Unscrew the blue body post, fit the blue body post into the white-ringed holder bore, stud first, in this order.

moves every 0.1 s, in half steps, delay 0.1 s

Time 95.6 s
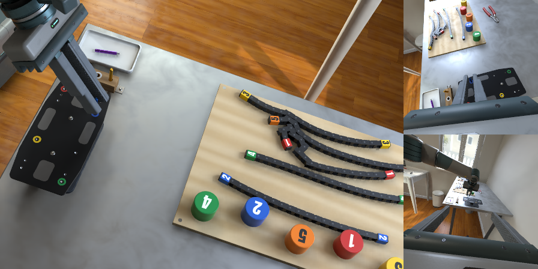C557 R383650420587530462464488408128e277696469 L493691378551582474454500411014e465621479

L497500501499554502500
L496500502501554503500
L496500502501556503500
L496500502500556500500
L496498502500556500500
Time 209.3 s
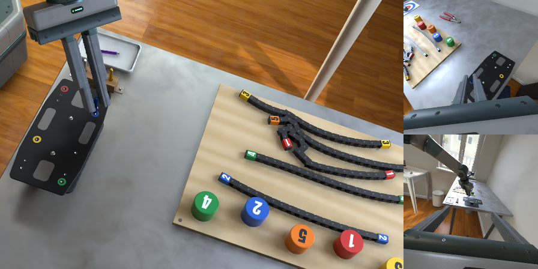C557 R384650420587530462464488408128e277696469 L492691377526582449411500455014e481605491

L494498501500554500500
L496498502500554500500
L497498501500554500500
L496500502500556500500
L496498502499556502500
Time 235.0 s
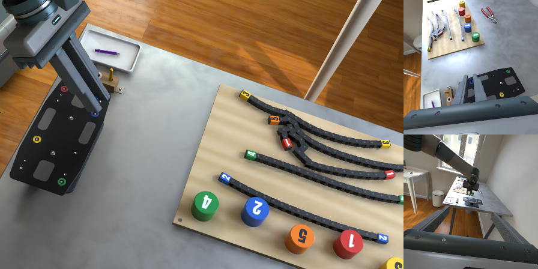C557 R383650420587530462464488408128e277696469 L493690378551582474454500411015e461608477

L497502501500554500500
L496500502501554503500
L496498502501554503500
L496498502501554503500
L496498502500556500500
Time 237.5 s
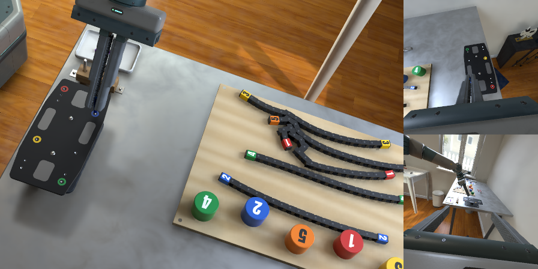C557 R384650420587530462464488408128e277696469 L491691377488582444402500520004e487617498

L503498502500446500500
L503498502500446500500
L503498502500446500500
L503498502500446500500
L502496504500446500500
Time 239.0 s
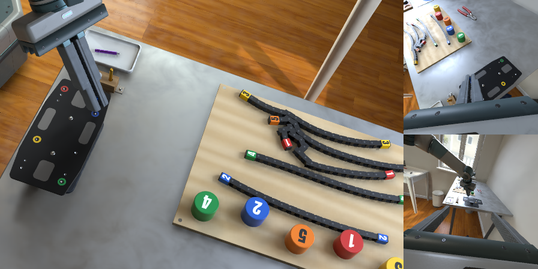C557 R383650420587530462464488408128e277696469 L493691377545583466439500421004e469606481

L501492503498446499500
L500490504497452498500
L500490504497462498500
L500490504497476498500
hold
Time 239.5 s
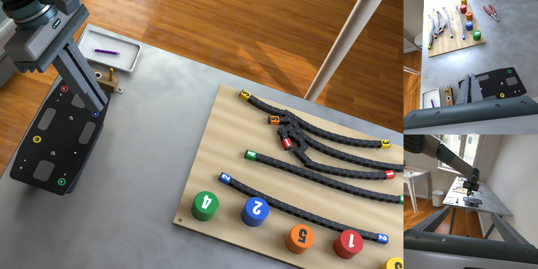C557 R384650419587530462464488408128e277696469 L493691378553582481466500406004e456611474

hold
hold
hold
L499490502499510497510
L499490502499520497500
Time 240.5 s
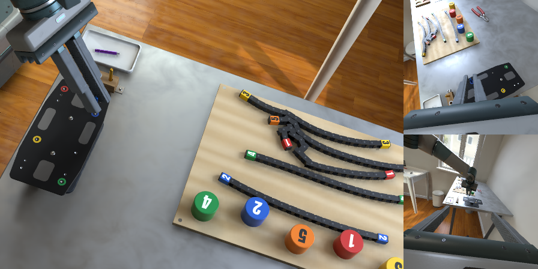C557 R384650420587530462464488408128e277696469 L493690377547582467442501418014e467606480

L494498501499554502500
L496500502499554502500
L497498501501556503500
L497498501500556500500
L496498500500556500500e539508536
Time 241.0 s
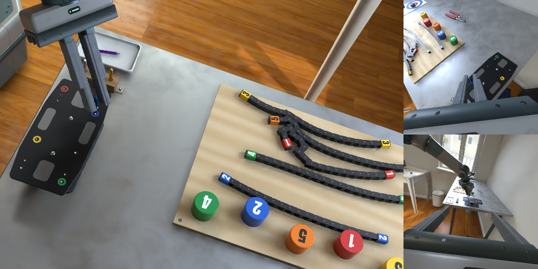C557 R384650420587530462464488408128e277696469 L492691377530582451414500448014e479605489

L496498502500554500500
L496498502499554502500
L496498502499554502500
L496498502499554502500
L496498502500556500500
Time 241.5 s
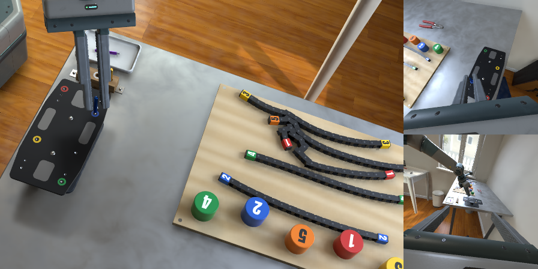C557 R384650420587530462464488408128e277696469 L492691377512582444402500479014e486608496

L496498502500556500500
L496498502500556500500
L496498502499554502500
L493498503497556501500
L494498501498554499500
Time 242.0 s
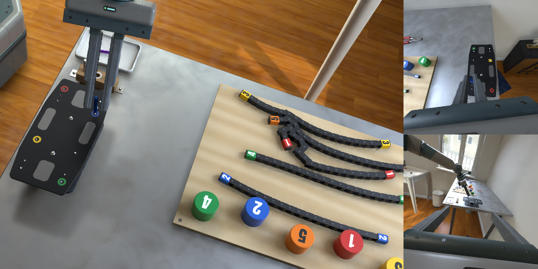C557 R384650420587530462464488408128e277696469 L492691377491582444401499516014e488617498

L493498503498548499500
L495498504500538500485
L496498502500516500500
L499498502498494499500
L502498501498472499500
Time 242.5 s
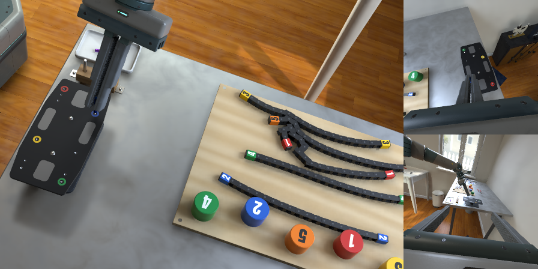C557 R384650420587530462464488408128e277696469 L491691377479582447407499536004e484621495

L502498501498458499500
L503498502498450499500
L503498502500448500500
L503498502500446500500
L502498501500446500500e487452483
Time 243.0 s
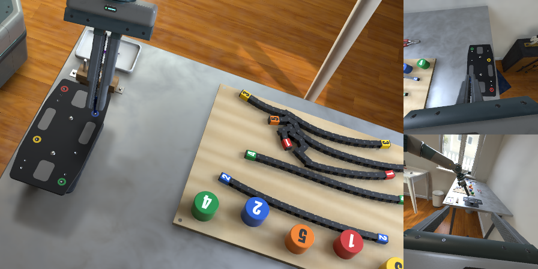C557 R383650420587530462464488408128e277696469 L491691377497582443400500505004e488614498

L502498501500446500500
L502498501500446500500
L503498502500446500500
L503496502498446499500
L503496502498446499500
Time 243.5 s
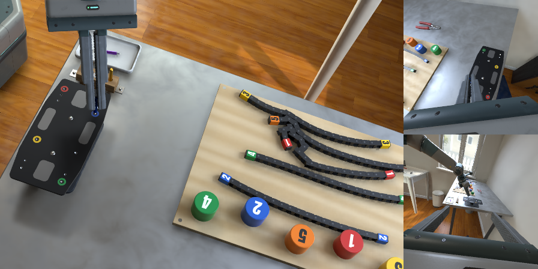C557 R384650420587530462464488408128e277696469 L492691377518582446405500469004e484605494

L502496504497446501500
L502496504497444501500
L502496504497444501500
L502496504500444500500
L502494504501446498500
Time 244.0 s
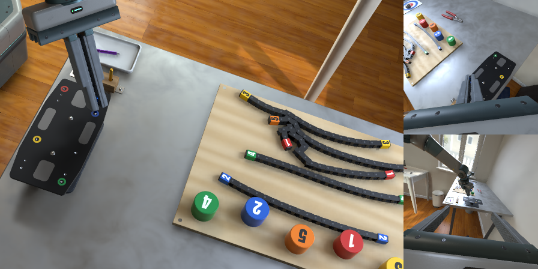C557 R384650420587530462464488408128e277696469 L492691377536582456423499436004e476604487

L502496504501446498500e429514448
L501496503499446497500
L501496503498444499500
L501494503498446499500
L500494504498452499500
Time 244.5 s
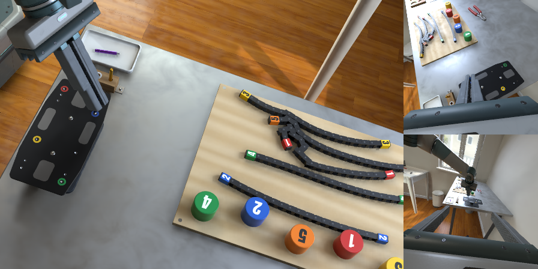C557 R383650420587530462464488408128e277696469 L493690377550582474454500411005e463607477

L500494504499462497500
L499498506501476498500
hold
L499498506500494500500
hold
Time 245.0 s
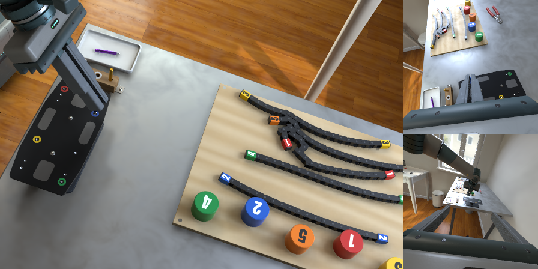C557 R383650420587530462464488408128e277696469 L493690378554582481467500405004e454611473

hold
hold
L501482506500502500500
L504470509500506500500
L507468511500516500500
L508478514500528500500
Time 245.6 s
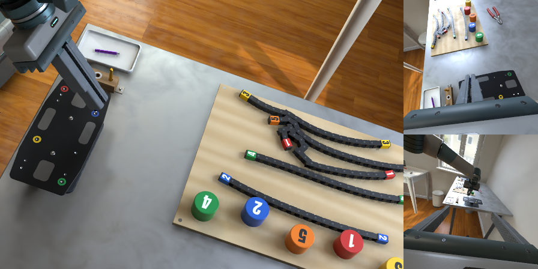C557 R383650420587530462464488408128e277696469 L493688378554582481466500406004e457608474

L508490517500540500500
L510496522501548503500
L508498524501550503500e590482563
L509498527501552503500e591494569
L509498527499552502500e584498566
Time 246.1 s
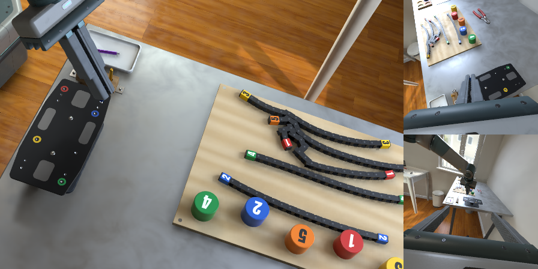C557 R384650420587530462464488408128e277696469 L495686382545582465439500421004e474601485

L509498527500552500500
L509498527500552500500
L507498526502552501500
L507498526502552501500
L506498528499554502500
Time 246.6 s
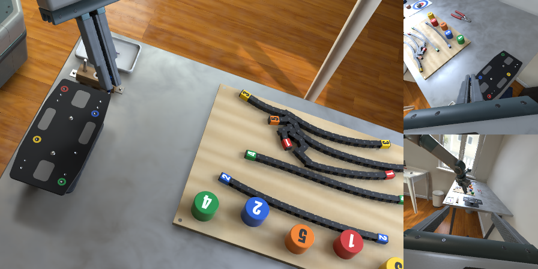C557 R384650420587530462464488408128e277696469 L497686386532582453417501444004e488600498

L506498528499554502500
L508498529499552502500
L507498530500552500500
L507498530500552500500
L505498529500552500500
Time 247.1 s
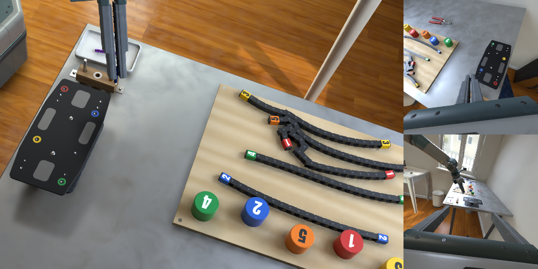C557 R384650420587530462464488408128e277696469 L499687392512582445402500480004e497602510

L507498530500552500500
L505498529499550502500
L505496527499546502500
L502498523499538502500
L501496517500528500500
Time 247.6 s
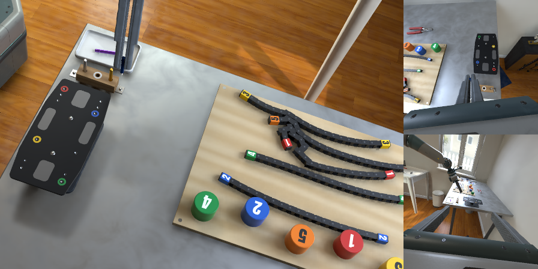C557 R384650420587530462464488408128e277696469 L501687397493582444401500512004e502608517

hold
hold
L498498503500504500500
hold
hold
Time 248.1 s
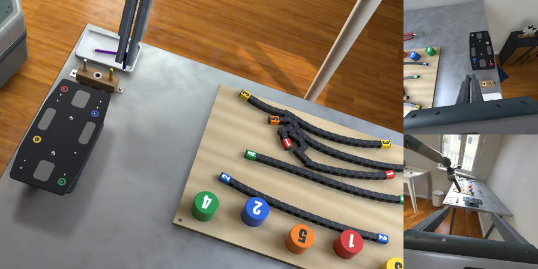C557 R384650420587530462464488408128e277696469 L501687398489582445402500520004e503610518

hold
hold
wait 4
L480498509
Re500500500 L462500516e502482504
L440502524499498497500e505476508
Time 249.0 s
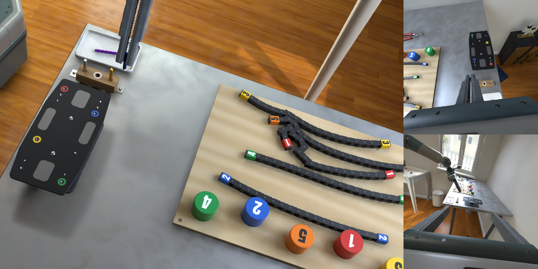C557 R384650420587530462464488408128e277696469 L500687398488582445402500520004e503609519

L434508527e504480505
L444522522e500494500
L464538515
L481546507502502501500
L492542505
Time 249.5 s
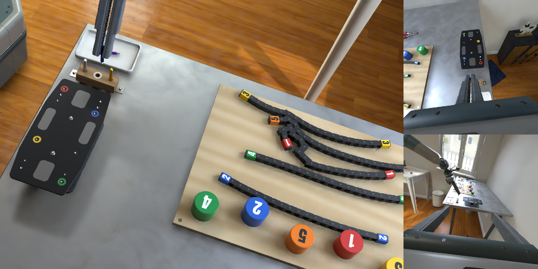C557 R384650420587530462464488408128e277696469 L490691402490582444402501519004e504608520

L496528502
hold
hold
hold
hold
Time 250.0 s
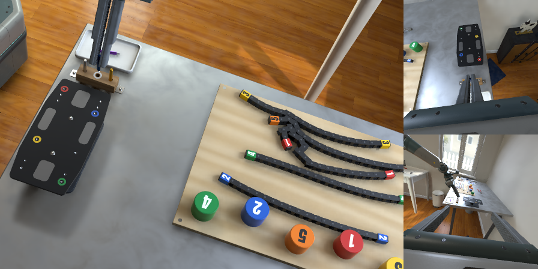C557 R384650420587530462464488408128e277696469 L490696402489583445402500520004e503610520

hold
L497498501
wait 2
L497500501
L496504502498498499500
L496510502
L496512502
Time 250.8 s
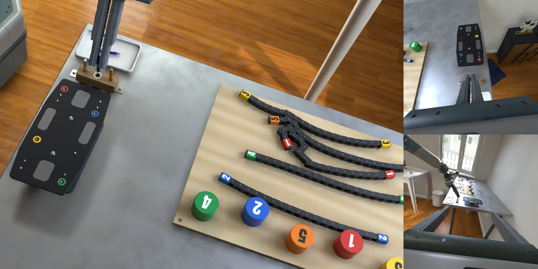C557 R384650420587530462464488408128e277696469 L490697402490583444402501519004e503610519

L499512502
L497512501
L497512501
L497512501
L499512502
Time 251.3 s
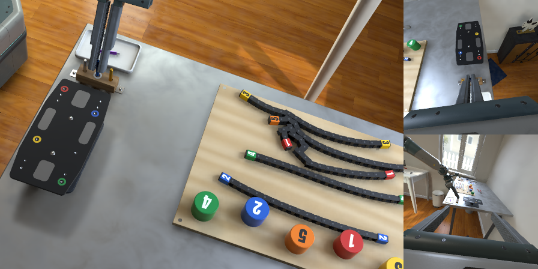C557 R384650420587530462464488408128e277696469 L489700402490582444402501519004e503612519

L499512502
L499514502
L499514502
L499510502
L498508503
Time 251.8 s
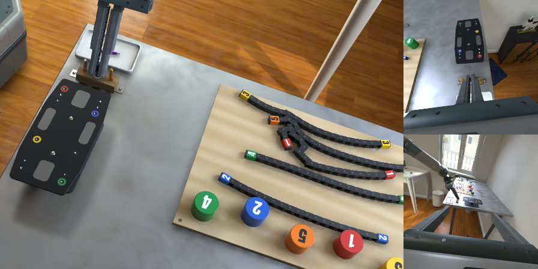C557 R384650420587530462464488408128e277696469 L490702402490582444402501519004e503613518

L499498502
hold
hold
hold
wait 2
L496498502500500500510
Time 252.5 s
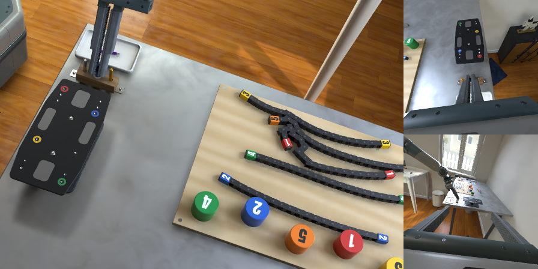C557 R384650420587530462464488408128e277696469 L490702402490582444402501519004e503613518

hold
hold
L499496502
L499488502
L499470502
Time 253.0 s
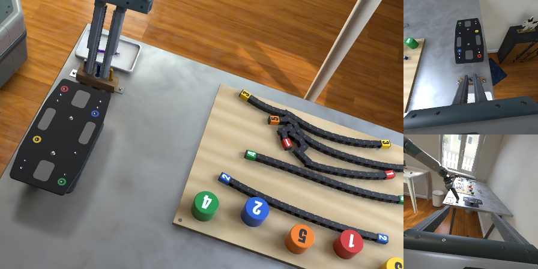C557 R384650420587530462464488408128e277696469 L490702402490582444402500519014e503613519

L497448505
L493428512
L486414526
L476408542
L473412551500500500540
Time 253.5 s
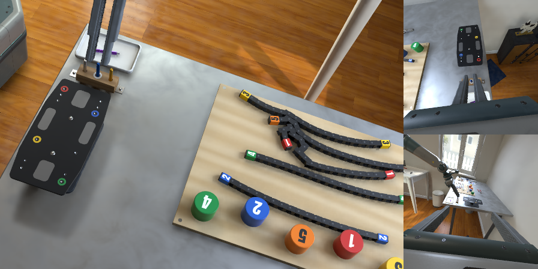C557 R384650420587530462464488408128e277696469 L489691404490582444402501519014e505606523

L473424551500500500540
L477442540500502500540e512468533
L484466525502502501540e506480518
L492482514502502501540e501490506
L494494506502500501540e498496496
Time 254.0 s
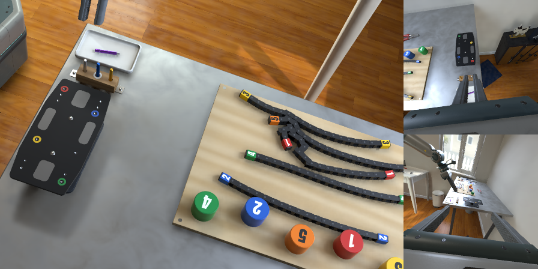C557 R384650420587530462464488408128e277696469 L485679412490582444402501519051e508600530

L496496502500500500540
L497496501500500500540
L497496501500500500538
hold
hold
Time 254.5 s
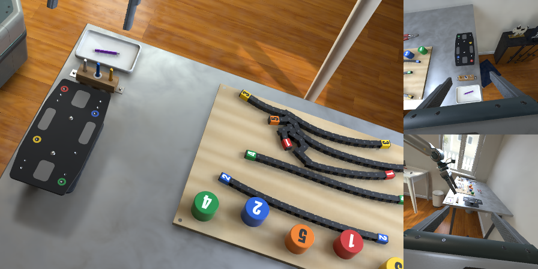C557 R384650420587530462464488408128e277696469 L485678412489582444402500519128e508599530

hold
L498498503
hold
hold
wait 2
L497498501
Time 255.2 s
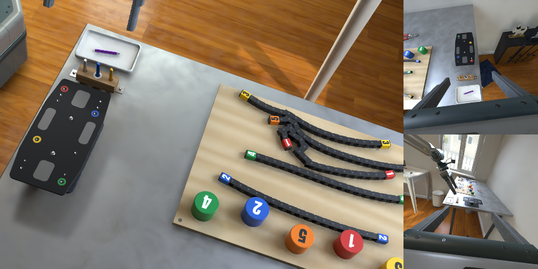C557 R384650420587530462464488408128e277696469 L485679412489582444402500519128e508599531

hold
hold
hold
hold
hold
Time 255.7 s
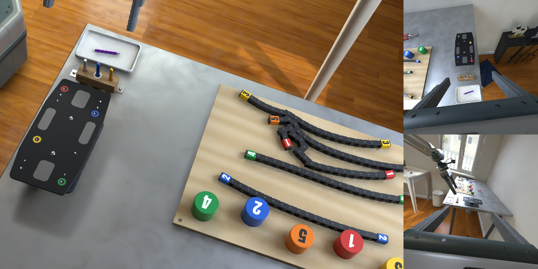C557 R384650420587530462464488408128e277696469 L485679412489582444402500519128e508599530

done
